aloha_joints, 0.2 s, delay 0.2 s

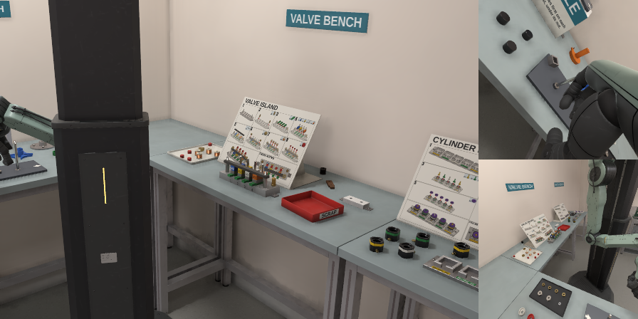R joints -93 -5 122 -44 -103 36, 205 354 107, 22 -24 -94, 82 57 5, 20, tips 22 29 129, 23 84 130, 8 52 90, -13 48 80. Torso joints 697. Base. Camera -1537 -92 666, 93 -20 -31, -21 -98 3
[-1.627, -0.082, 2.127, -0.773, -1.805, 0.628, 0.18, 0.022, 0.029, 0.129, 0.023, 0.084, 0.130, 0.008, 0.052, 0.090, -0.013, 0.048, 0.080, 0.697, 0.000, 0.000, 0.000]

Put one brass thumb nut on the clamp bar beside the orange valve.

[-1.631, -0.082, 2.127, -0.776, -1.807, 0.630, 0.18, 0.022, 0.029, 0.129, 0.022, 0.084, 0.130, 0.008, 0.052, 0.090, -0.013, 0.049, 0.080, 0.697, 0.068, 0.000, 0.014]
